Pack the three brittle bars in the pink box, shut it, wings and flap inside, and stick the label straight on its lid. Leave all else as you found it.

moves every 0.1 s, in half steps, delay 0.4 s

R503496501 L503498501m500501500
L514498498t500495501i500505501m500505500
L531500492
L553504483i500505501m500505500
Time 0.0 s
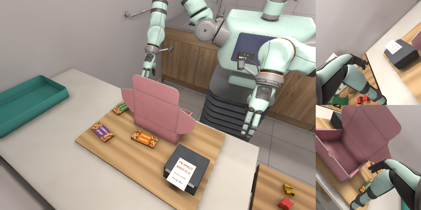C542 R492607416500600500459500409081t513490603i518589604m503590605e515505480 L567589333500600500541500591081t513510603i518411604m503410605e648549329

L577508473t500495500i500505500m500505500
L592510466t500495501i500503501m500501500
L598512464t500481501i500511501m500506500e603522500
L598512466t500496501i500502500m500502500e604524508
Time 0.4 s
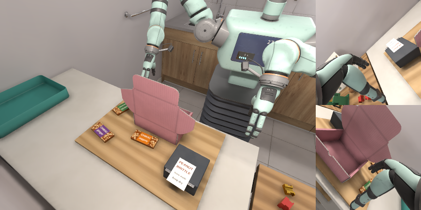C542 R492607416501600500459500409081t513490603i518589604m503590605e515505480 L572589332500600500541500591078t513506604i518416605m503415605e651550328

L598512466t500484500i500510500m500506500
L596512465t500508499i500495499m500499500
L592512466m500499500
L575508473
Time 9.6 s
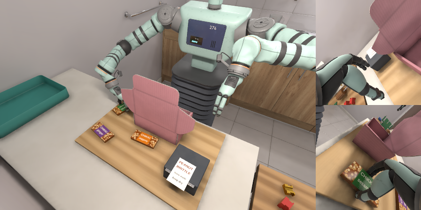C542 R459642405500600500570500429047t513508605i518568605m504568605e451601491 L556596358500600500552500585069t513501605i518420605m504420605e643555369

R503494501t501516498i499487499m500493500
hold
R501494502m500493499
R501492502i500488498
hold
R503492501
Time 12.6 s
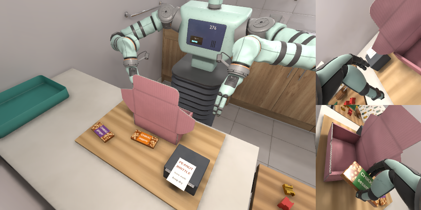C542 R480613398499600502515502401045t512510605i518567605m503568605e446588485 L556596358500600500552500585069t513501605i518420605m504420605e643555369

R570534452497548499500
R551554462497536499500t502517498m500494499
R528576476500522500500
R509576489
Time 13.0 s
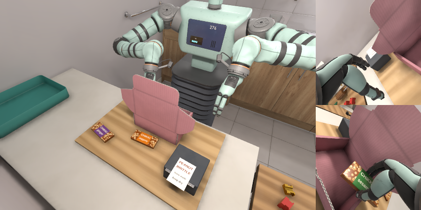C542 R496616388500600501474501403045t512510605i518567605m503568605e455590465 L556596358500600500552500585069t513501605i518420605m504420605e643555369

R499566498499502498500
R496550501
R497534503t501513498i500492499m500496499
R499516503500500500500t500505500i500497500m500499500
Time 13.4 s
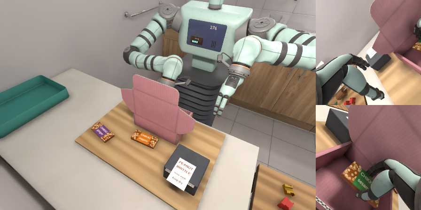C542 R508628378500600500449500414045t513510605i518567605m503568605e469596453 L557596357500600500552500585069t513501605i518420605m504420605e643555369

R501506504t500499500i500501500m500501500
R501498504t500499500i500501500m500501500
R499490503t500498500i500502500m500502500
R499476504t500498500i500502500m500503500
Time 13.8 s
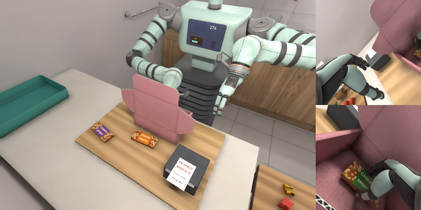C542 R508640377500600500448500415045t513510605i518567605m503568605e471601455 L556596358500600500552500585069t513501605i518420605m504420605e643555369

R500458506t500495500i500506500m500506500e493482492
R501434508i500506500e489474487
R498416513t500498500i500503500m500502500e487470487
R478422528500502500500t500495500i500506500m500506500e473474507
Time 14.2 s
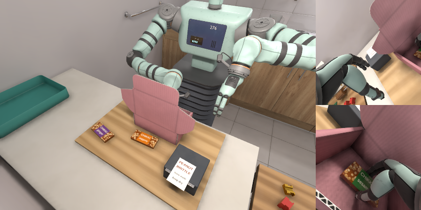C542 R508640378500600500448500415049t513507605i518569605m503569605e471601455 L557596357500600500552500585069t513501605i518420605m504420605e643555369

R452438545497504499500t500491500i500510500m500510500e456478531
R433460558497506499500t500491500
R420476564497506499500
R417484567497506497500
